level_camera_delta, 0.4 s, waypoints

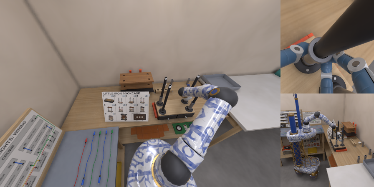R 476 682 614, 58 70 41, 57 1 -82, 16, tips 0 -37 146, 5 1 148, -5 1 147. Base. Head -6 46. Camera 1608, 0 72 70, 100 0 0

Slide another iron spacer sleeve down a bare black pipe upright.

R500503500499500500517t500478500i501503499m498503500 B500500500
